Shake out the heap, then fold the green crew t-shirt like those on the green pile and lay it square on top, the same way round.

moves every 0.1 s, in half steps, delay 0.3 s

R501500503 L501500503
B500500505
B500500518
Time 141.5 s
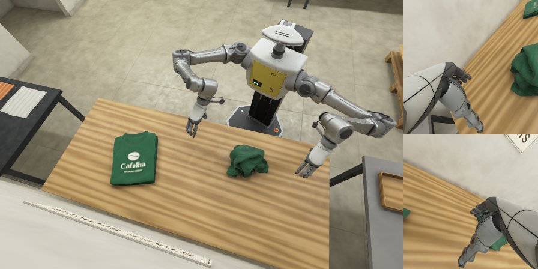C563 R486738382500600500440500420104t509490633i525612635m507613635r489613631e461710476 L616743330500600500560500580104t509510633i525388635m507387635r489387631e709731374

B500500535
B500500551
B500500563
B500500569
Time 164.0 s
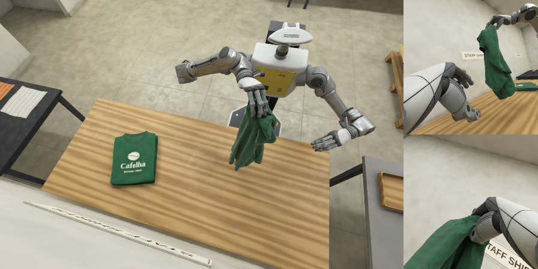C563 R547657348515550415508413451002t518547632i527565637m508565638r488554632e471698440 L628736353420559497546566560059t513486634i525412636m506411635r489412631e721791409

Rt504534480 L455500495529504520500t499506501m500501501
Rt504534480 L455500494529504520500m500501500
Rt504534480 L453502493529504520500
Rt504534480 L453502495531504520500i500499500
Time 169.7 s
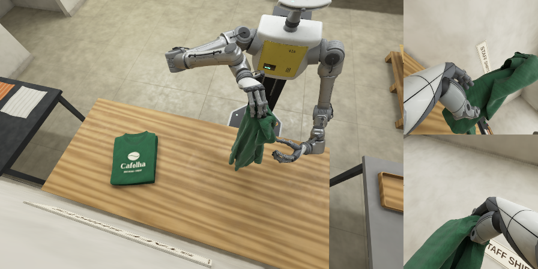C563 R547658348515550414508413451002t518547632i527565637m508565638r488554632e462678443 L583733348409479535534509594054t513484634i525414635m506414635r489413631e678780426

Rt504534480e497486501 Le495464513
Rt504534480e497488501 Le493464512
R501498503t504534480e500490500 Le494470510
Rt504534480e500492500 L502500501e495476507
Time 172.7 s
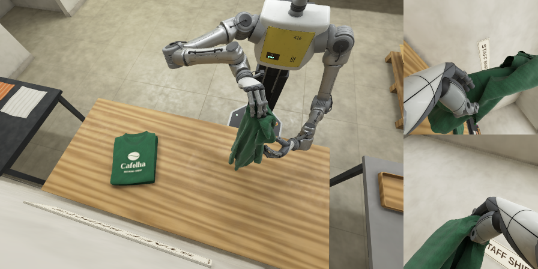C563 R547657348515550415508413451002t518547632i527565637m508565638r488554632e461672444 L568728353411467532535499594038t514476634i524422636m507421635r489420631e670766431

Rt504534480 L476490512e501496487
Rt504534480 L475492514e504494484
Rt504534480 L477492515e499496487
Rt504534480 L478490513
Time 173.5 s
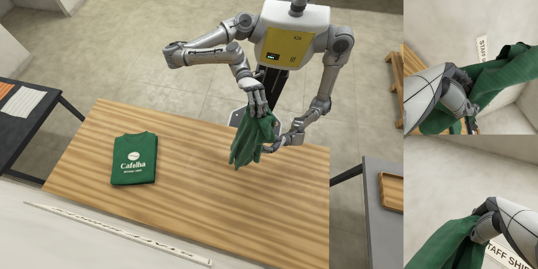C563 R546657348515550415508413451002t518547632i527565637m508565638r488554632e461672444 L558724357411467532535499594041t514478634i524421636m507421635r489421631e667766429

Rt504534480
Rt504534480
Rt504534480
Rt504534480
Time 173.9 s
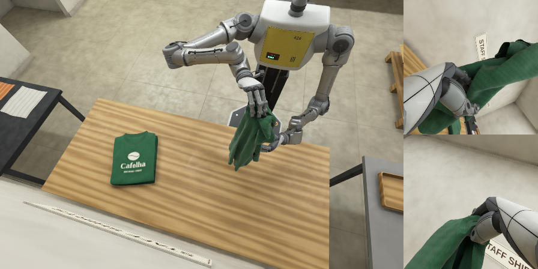C563 R546657348515550415508413451002t518547632i527565637m508565638r488554632e461672444 L557724358411467532534499594041t514478634i524421636m507421635r489421631e666766429

Rt504534480 L504500501
Rt504534480
Rt504534480
Rt504534480
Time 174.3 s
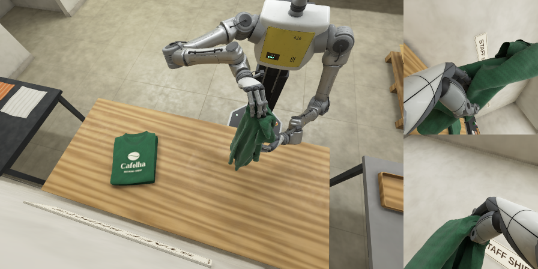C563 R546657348515550415508413451002t518547632i527565637m508565638r488554632e461672444 L557724358411467532534499594041t514478634i524421636m507421635r489421631e666766429

Rt504534480
Rt504534480
Rt504534480
Rt504534480
Rt504534480
Rt504534480
Rt504534480
Rt504534480 Lt500499500i500502500
Rt504534480 L497500503t501496500i500505500m500504500r500504500
Rt504534480 L491496507t501495500i500507500m500505500r500505500e504496489
Rt504534480 L488494510500502500500t501495500i500507499m500505500r500505500e506494485
Rt504534480 L488494510t501496500i500507499m500505500r500505500e502494488
Rt504534480 L490496509t501496500i500506500m500505500r500505500e498498493
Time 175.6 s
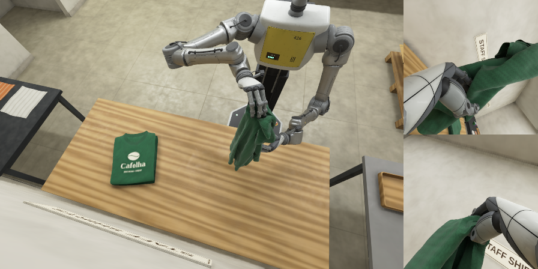C563 R546657348515550415508413451002t518547632i527565637m508565638r488554632e461672444 L556724358411467532534499594036t514475634i524424636m506423635r489423631e667766428

Rt504534480 Lt501496500m500505500r500505500
Rt504534480 L499500502t501496500i500504500m500505500r500505500
Rt504534480 Lt501496500i500506500m500505500r500505500
Rt504534480 Lt501496500m500505500r500505500
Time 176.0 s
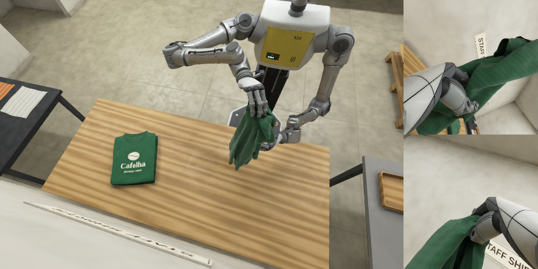C563 R546657348515550415508413451002t518547632i527565637m508565638r488554632e461672444 L554723359412467533535499594023t515470634i525432635m506429635r489429631e667765427

Rt504534480 Lt501496500i500505500m500505500r500505500
Rt504534480 Lt501496500i500506500m500505500r500505500
Rt504534480 Lt501496500i500506500m500505500r500505500
Rt504534480 Lt501496500i500506499m500505500r500505500
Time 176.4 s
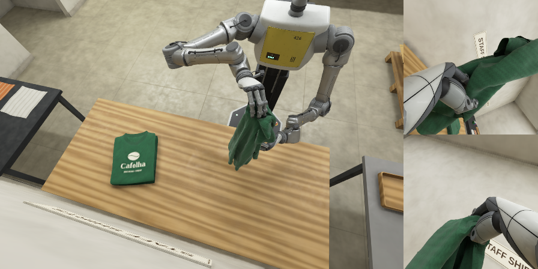C563 R546657348515550415508413451002t518547632i527565637m508565638r488554632e461672444 L554723359412467533535499594012t516465634i525438636m506435635r489435631e667765427

Rt504534480 Lt501496500i500506499m500505500r500505500
Rt504534480 Lt501496500i500505499m500505500r500505500
Rt504534480 Lt501495500m500506500r500505500
Rt504534480 Lt501493500m500506500r500505500
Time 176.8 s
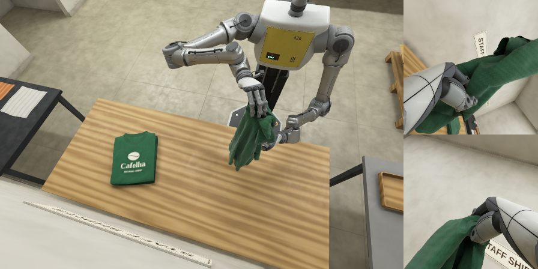C563 R546657348515550415508413451002t518547632i527565637m508565638r488554632e461672444 L554723359412467533535499594002t517461634i525445636m506441636r489442632e667765427

Rt504534480 Lt501488497i498507498m500504498
Rt504534480 Lt504471488i495516493m499509495
Rt504534480 Lt506457477i492524488m498514492
Rt504534480 Lt507454474i491526486m498515491
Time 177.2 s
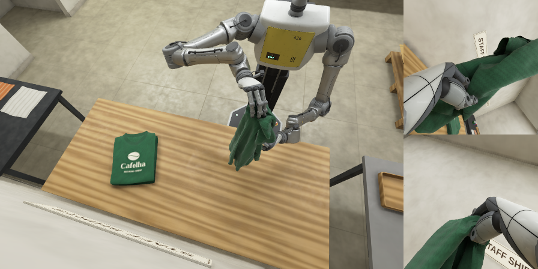C563 R546657348515550415508413451002t518547632i527565637m508565638r488554632e461672444 L554723359412467533535499594000t517461636i526446636m507446637r489448632e667765427

Rt504534480 Lt506456475i489523488
Rt504534480 Lt506456475i490524487m496514492
Rt504534480 Lt506456475
Rt504534480 Lt506456475m497515492
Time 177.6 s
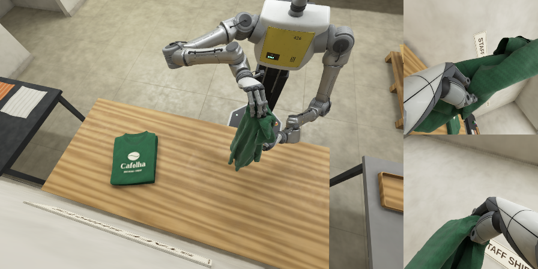C563 R546657348515550415508413451002t518547632i527565637m508565638r488554632e461672444 L554723359412467533535499594000t517457635i527447636m509446636r489449632e667765427

Rt504534480 Lt506457475
Rt504534480 Lt506457475
Rt504534480 Lt506457475
Rt504534480 Lt506457476
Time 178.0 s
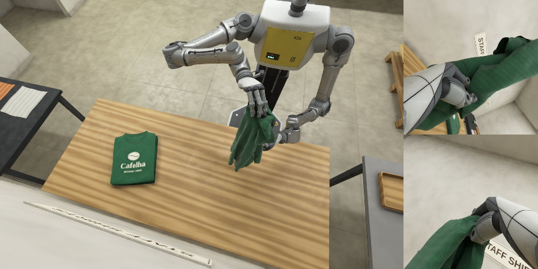C563 R546657348515550415508413451002t518547632i527565637m508565638r488554632e461672444 L554723359412467533535499594000t517457635i527446636m506446636r489449632e667765427

Rt504534480 Lt506457476
Rt504534480 Lt506457475
Rt504534480 Lt506457475
Rt504534480 Lt506457475
Rt504534480 Lt506457475
R501498503t504534480 L513490499497500497500t506457476
R499496504502502501500t504534480 L533474493493498491500t506457476
R496494505502504501500t504534480 L547462488489498485500t506457475
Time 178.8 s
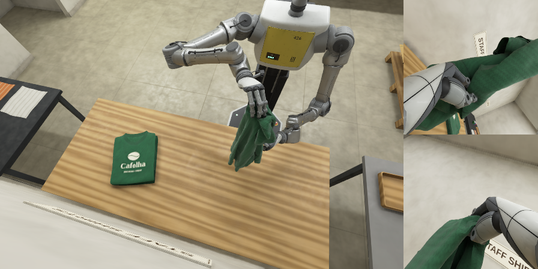C563 R546657348515550415508413451002t518547632i527565637m508565638r488554632e461672444 L554723359412467533535499594000t517457635i527446636m506446636r489449632e667765427

R498494506504504501500t504534480 L552458488489500485500t506457475
R496494505t504534480 L550458487489500485500t506457475
R495494502502502501500t504534480 L550458487489500485500t506457476
R494496504502504501500t504534480 L550460487487498484500t506457476
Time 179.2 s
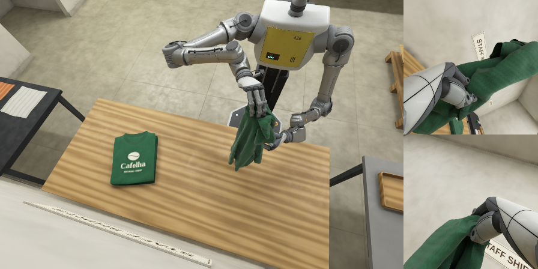C563 R546657348513551415507414450002t518547632i527565637m508565638r488554632e461671444 L560717357409476534534502594000t517457635i527446636m506446636r489449632e672763424

R496494505504504501500t504534480 L548460486487498484500t506457476
R498494506t504534480 L550458487489500485500t506457476
R496494505502504501500t504534480 L549458489489500485500t506457476
R493494506503504499500t504534480 L543454489487498484500t506457476
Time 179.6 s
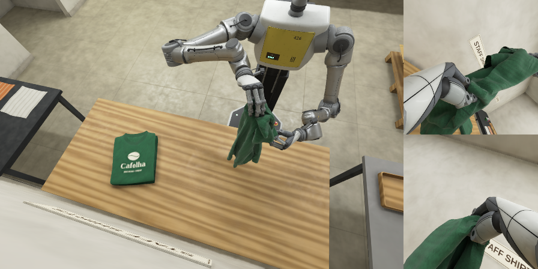C563 R544656349511553416507415448002t518547632i527565637m508565638r488554632e460669444 L570710354407489535534506594000t517457635i527446636m506446636r489449632e680759418

R493492506504504500500t504534480 L533446491485498484500t506457476
R491492507t504534480 L528442494484498481500t506457476
R490492509504502501500t504534480 L527438496484496481500t506457476
R488490508504504501500t504534480 L528440494484496481500t506457476
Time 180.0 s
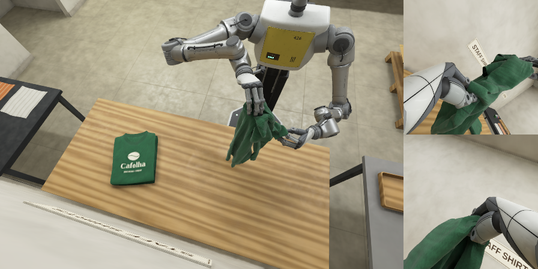C563 R543654349509555417506416446002t518547632i527565637m508565638r488554632e460667445 L580701351406503534534510594000t517457635i527446636m506446636r489449632e688751409

R491490507504504501500t504534480 L527440496484496481500t506457476
R491490507504504500500t504534480 L528440494484496481500t506457476
R491492507504504500500t504534480 L526440495484496481500t506457476
R490490509t504534480 L526440495484496481500t506457476
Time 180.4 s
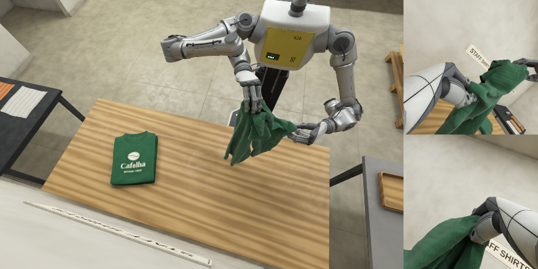C563 R541653350507557418505418443002t518547632i527565637m508565638r488554632e460664446 L585689349407519530534515593000t517457635i527446636m506446636r489449632e694741399

R490492509504502501500t504534480 L527438496484496481500t506457476
R490490509504504501500t504534480 L527440496484496481500t506457476e521430461
R491492507504504500500t504534480 L526440495484496479500t506457476
R491492507504504500500t504534480 L519438496484494481500t506457476
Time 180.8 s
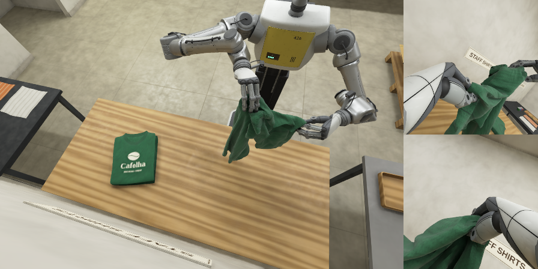C563 R539651351505559420504419441002t518547632i527565637m508565638r488554632e459661448 L591677347410535524533521592000t517457635i527446636m506447636r489449632e700727390

R490494509t504534480 L506432500482492480500t506457475
R492494510504504501500t504534480 L495430502481492482500t506457475
R492494510504504501500t504534480 L492428503483492483500t506457475
R494494510504504500500t504534480 L492430503483492483500t506457475
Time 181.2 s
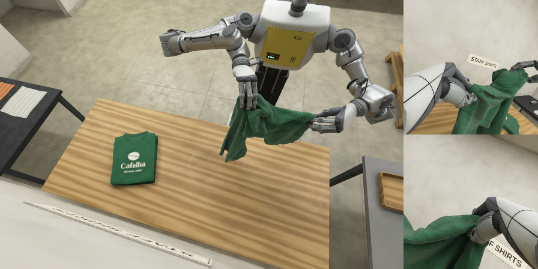C563 R536650352503562422502422438002t518547632i527565637m508565638r488554632e459659449 L595665346415550516533527590000t517457635i527446636m506447636r489449632e703711382

R494496510504504500500t504534480 L493430502484492481500t506457475
R494494510504504500500t504534480 L493430502484492481500t506457475
R492494510504504501500t504534480 L492428503481492482500t506457475
R492494510504504501500t504534480 L494430504481492482500t506457475
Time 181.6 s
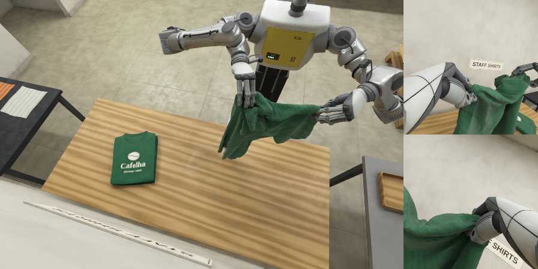C563 R535649354501564423501423436002t518547632i527565637m508565638r488554632e459657450 L594651345422562505532534589000t517457635i527446636m506447636r489449632e701693374

R494496510504504500500t504534480 L494430504483490483500t506457475
R496496509t504534480 L494448504488492487500t506457475
R498498506t504534480 L497474503t506457475
Rt504535480 L501496503498500499500t506457475
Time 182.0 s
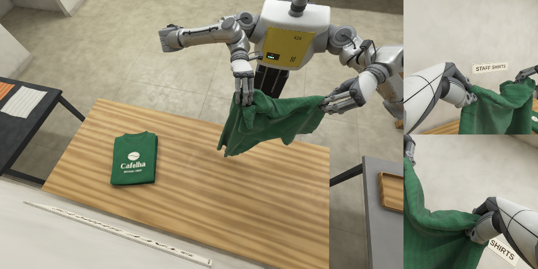C563 R533648355498567425499425433002t518547632i527565637m508565638r488554632e459655450 L593637345431572492532540586000t517457635i527446636m506447636r489449632e696675369

Rt504535480 Lt506457475
Rt504535480 Lt506457475
Rt504535480i494471486 Lt506457475
Rt504535480 Lt506457475
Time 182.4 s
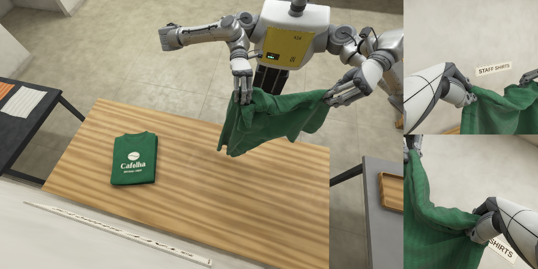C563 R532647356498567426498426433002t518547632i527565637m509565638r488554632e459654451 L592632344434574488531542585000t517457635i527446636m506447636r489449632e695671369

R502500505t504535480 L499500504t506457475
Rt504535480 Lt506457475
Rt504535480 Lt506457475
Rt504535480 Lt506457475
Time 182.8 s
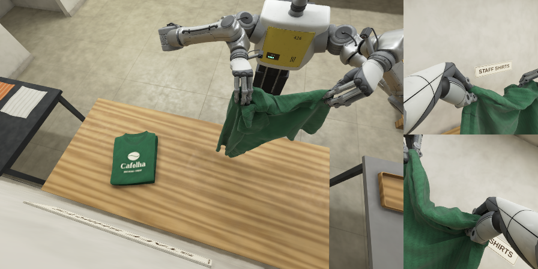C563 R532647356498567426498426433002t518547632i526565637m508565638r488554632e459654451 L592632345434574488531542585000t517457635i527446636m506447636r489449632e695671369

Rt504535480 Lt506457475
Rt504535480 Lt506457475
Rt504535480 Lt506457475
Rt504535480 Lt506457475
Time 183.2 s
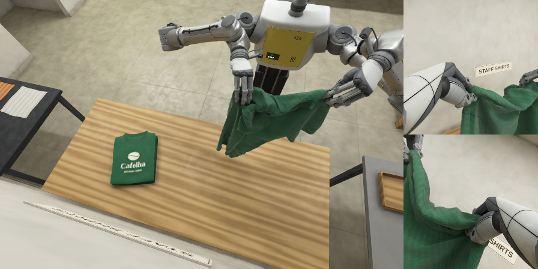C563 R533647356498567426498426433002t518547632i526565637m508565638r488554632e459654451 L592632345434574488531542585000t517457635i527446636m506447636r489449632e695671369

Rt504535480 Lt506457475
Rt504535480 Lt506457475
Rt504535480 Lt506457475
Rt504535480 Lt506457475
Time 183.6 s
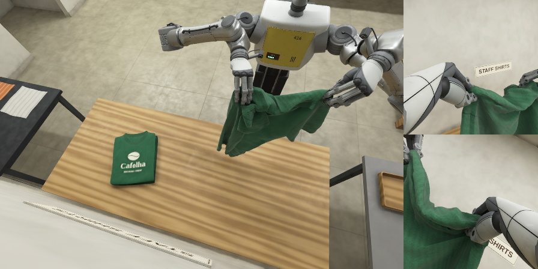C563 R533647356498567426498426433002t518547632i526565637m508565638r488554632e459654451 L592632345434574488531542585000t517457635i527446636m506447636r489449632e695671368

Rt504535480 Lt506457475
Rt504535480 Lt506457475
Rt504535480 Lt506457475
Rt504535480 Lt506457475
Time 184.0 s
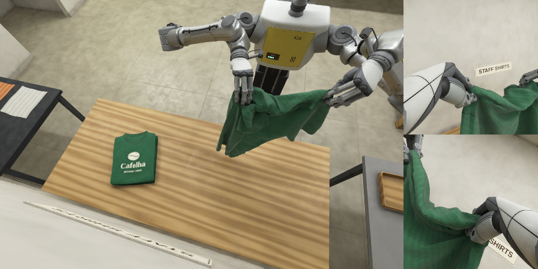C563 R533647356498567426498426433002t518547632i526565637m508565638r488554632e459654451 L592632345434574488531542585000t517457635i527446636m506447636r489449632e695671368

Rt504535480 Lt506457475
Rt504535480 Lt506457475
Rt504535480 Lt506457475
Rt504535480 Lt506457475
Rt504535480 Lt506457475
Rt504535480 Lt506457475
Rt504535480 Lt506457475
Rt504535480 Lt506457475
Rt503531483i495474488m497483492r500502500 Lt506457475
Rt500509495i497491495m498498496r500513501 Lt506457475
Rt496479502i499514499m499514498r500526501 Lt506457475
Rt494467502i499521499m500520498r500529500 Lt506457475
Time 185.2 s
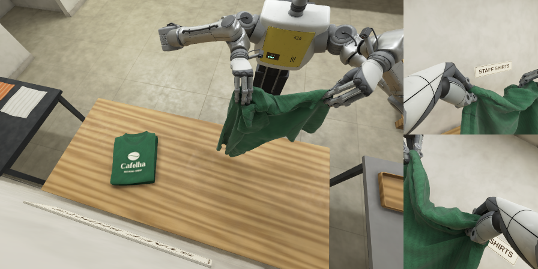C563 R533647356498567426498426433002t518547632i526565637m508565638r488555632e459654451 L592632345434574488531542585000t517457635i527446636m506447636r489449632e695671368

Rt494465501i500525499m500520499r500518499 Lt506457475
Rt496474498i500514499m500513499r500511498 Lt506457475
Rt498490499i500504500m500505500 Lt506457475
Rt500501500 Lt506457475
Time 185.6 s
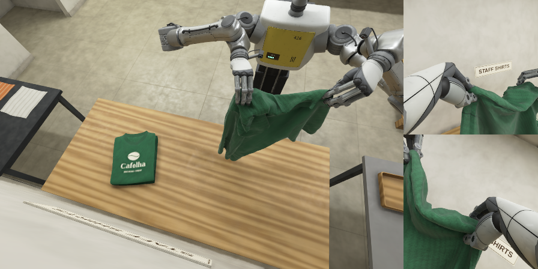C563 R533647356498567426498426433050t513518634i524585636m507583635r488584632e459654451 L592632345434574488531542585000t517457635i527446636m506447636r489449632e695671368

Rt501506501 Lt506457475
Rt501506501 Lt506457475
Lt506457475
Lt506457475
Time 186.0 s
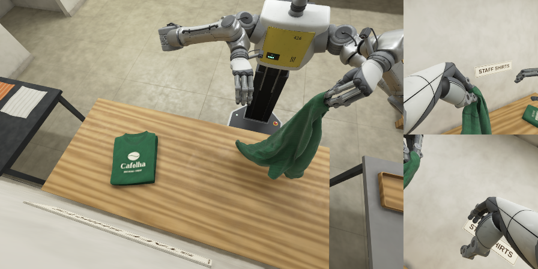C563 R533647356498567426498426433062t512510633i525589635m507588635r488589631e459654451 L592632344434574488531542585000t517457635i527446636m506447636r489449632e695671368

Lt506457475
Lt506457475
Lt506457475
Lt506457475
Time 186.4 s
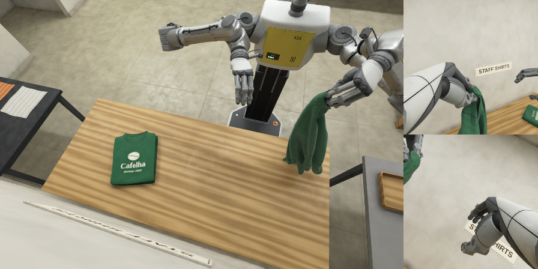C563 R533647356498567426498426433059t512513634i525589636m507588635r488589631e459654451 L592632345434574488531542585000t517457635i527446636m506447636r489449632e695671369

Lt506457475
Lt506457475
Lt506457475
Lt506457475
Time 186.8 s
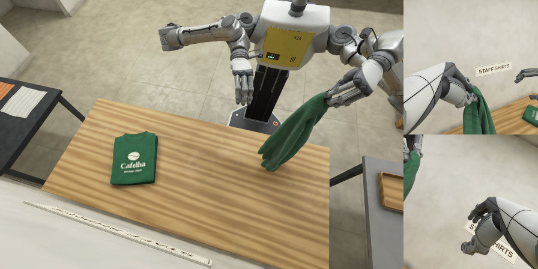C563 R533647356498567426498426433059t512514634i525589636m507588635r488589631e459654451 L592632345434574488531542585000t517457635i527446636m506447636r489449632e695671369

Re500488504 Lt506457475
Re502458518 Lt506457475
Re506430530 Lt506457475
Re509424533 L502500505t506457475
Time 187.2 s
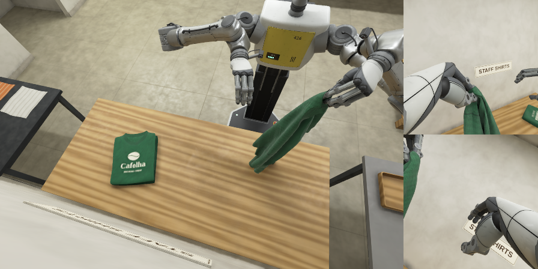C563 R533647356498567426498426433059t512514634i525589636m507588635r488589631e459653451 L592632344434574488531542585000t517457635i527446636m506447636r489449632e695671369

Re512428530 Lt506457475
R501500503500500500500e513434527 Lt506457475
Re516436525 Lt506457475
Re520436525 Lt506457475
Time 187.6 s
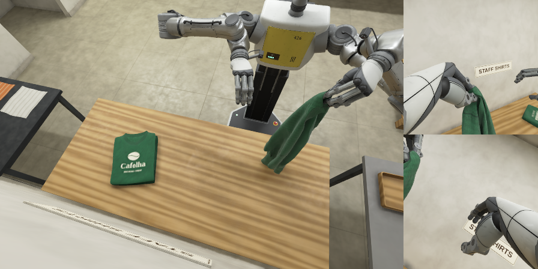C563 R533647356498567426498426433059t512514634i525589636m507588635r488589631e460639457 L592632345434574488531542585000t517457635i527446636m506447636r489449632e695671369

Re523438524 Lt506457475
Re524440522 Lt506457475
Re527442519 Lt506457475
Re530442518 Lt506457475
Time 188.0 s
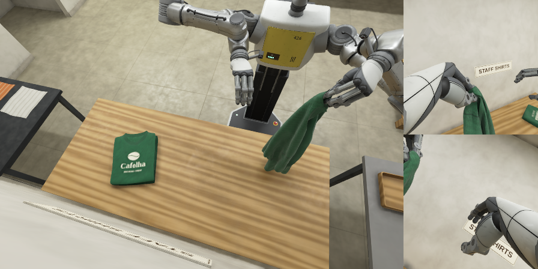C563 R533647356498567426498426433059t512514634i525589636m507588635r488589631e464626463 L592632345434574488531542585000t517457635i527446636m506447636r489449632e695671368

Re532442517 Lt506457475
R500500504e532444517 Lt506457475
R487498517500498500500e513470533 L497494503t506457475
R471498530500494500500e484502554 L493490502t506457475
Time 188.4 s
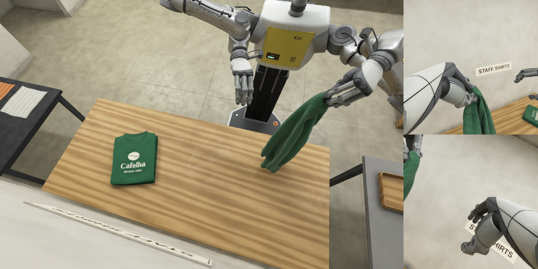C563 R533647356498567426498426433059t512514634i525589636m507588635r488589631e469614467 L592632345434574488531542585000t517457635i527446636m506447636r489449632e695671369

R457496539500490500500e468524567 L489486502t506457475
R453496540500490500500 L486484503498500499500t506457475
R457496539500490500500 L489484502t506457475
R460496538500488500500 L492486499t506457475
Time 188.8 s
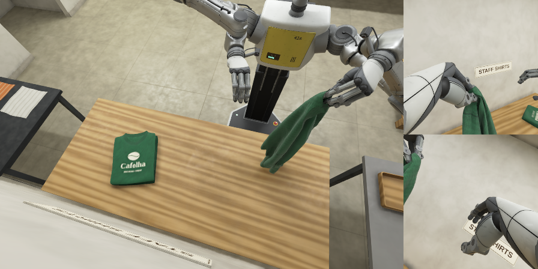C563 R528647360501567426501426433059t513514634i525589636m507588635r488589631e468613477 L591631344434574488531542585000t517457635i527446636m506447636r489449632e693670368

R460496538500488500500 L492484499t506457475
R458496537500490500500 L489484500t506457475
R457496539500490500500 L489486502t506457475
R460496538500488500500 L491486501t506457475
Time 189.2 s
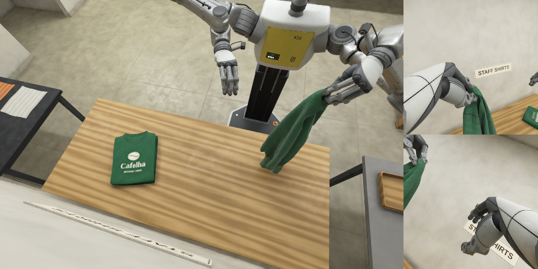C563 R519646368507567426506425434059t512514634i525589636m507588635r488589631e462620491 L589627344434574487532542585000t517457635i527446636m506447636r489449632e691667367

R467512530500488500500 L489482500t506457475
R474534518500488500500 L485478501498502499500t506457475
R479552511501486498500 L483476500497502501500t506457475
R482556508501484498500 L484478498497502501500t506457475
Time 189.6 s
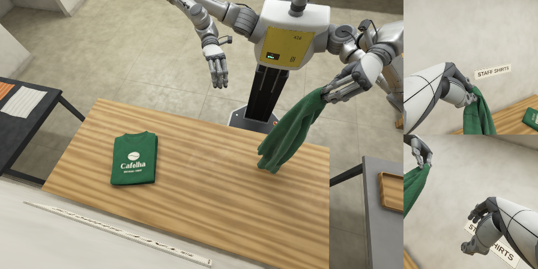C563 R511646375512566426512425435059t513514634i525589636m507588635r488589631e459628503 L586624343434574487532543585000t517457635i527446636m506447636r489449632e688665366

R486548508502486501500e503496508 L487478501t506457475
R488538508500490500500e511476504 L490482503t506457475
R488530508498492499500e511474504 L492484503497502501500t506457475
R488542510500490500500e505488504 L490482503t506457475
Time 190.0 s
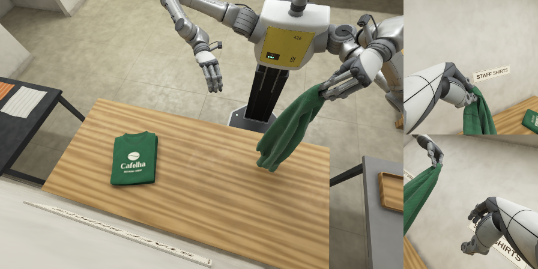C563 R507656376520567429518426435059t512514634i525589636m507588635r488589631e458632506 L582620343434574487533544584000t517457635i527446636m506447636r489449632e683661365

R482548508502488501500e497506501 L487480499497502501500t506457475
R479552509502488501500e494514500 L483478500t506457475
R479552511502488501500e493518497 L480476501497502501500t506457475
R479552511500488500500e491520496 L482476502t506457475
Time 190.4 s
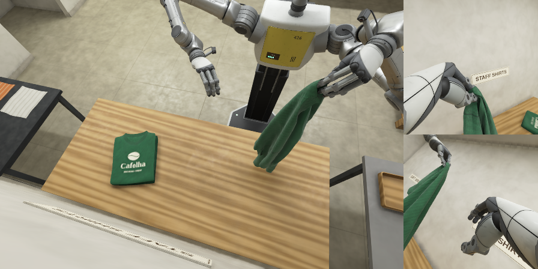C563 R504664378525566429522425438059t513514634i525589636m507588635r488589631e459630508 L580616343434574487534545583000t517457635i527446636m506447636r489449632e680658364

R480552512500486500500e491518495 L484474502497502503500t506457475
R481554510500486500500e492514486 L487474501t506457475
R481554510502486501500e494512483 L485476501497502501500t506457475
R486540508500490500500 L489482500t506457475
